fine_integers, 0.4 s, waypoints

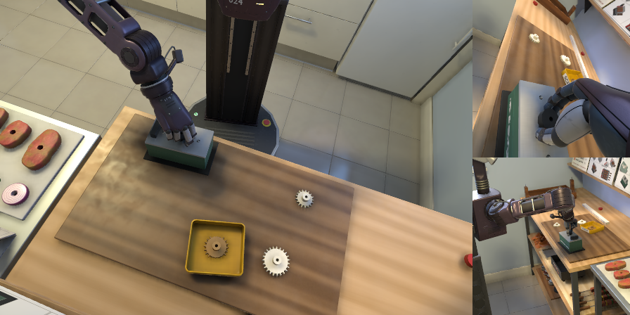R 459 -118 97, -1 -1 -100, 70 71 -1, 28, tips 13 20 105, 20 59 105, 5 60 105, -8 34 55, -18 33 50. Base. Camera 818 -14 665, -48 4 -88, -8 99 9
45855,-11825,9665,-11927,-28968,167,2751,1284,1951,10483,1991,5887,10549,531,6037,10539,-800,3400,5493,-1806,3325,4954,0,0,0

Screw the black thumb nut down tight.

46014,-11901,9750,-10672,-29516,68,1084,1303,3324,10117,1928,5173,10400,534,5427,10335,-800,3400,5293,-1806,3325,4754,45,-38,-1
